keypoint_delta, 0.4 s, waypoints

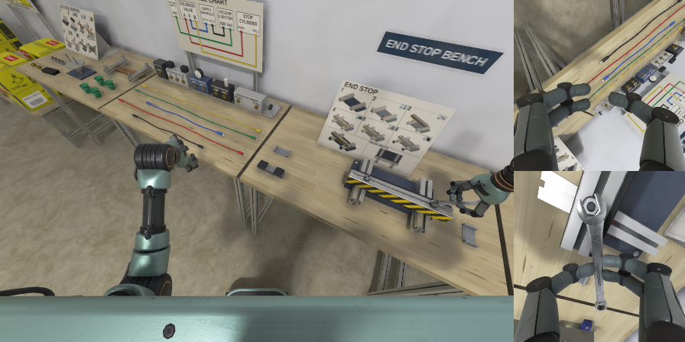R 673 601 296, 1 100 8, 1 -8 100, 7, tips 0 -14 130, 12 10 131, -12 10 131. L -252 535 465, -2 72 70, -50 -61 61, 23, tips 0 21 130, 12 -19 131, -12 -19 130. Base. Head 0 54. Camera 1572, 0 81 58, 100 0 0

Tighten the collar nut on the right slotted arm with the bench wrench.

R498499491501500507505501492t500510494i500491494m500490494 L499500499498497504502503498t500500500i500500500m500500500 B500500500 E499500
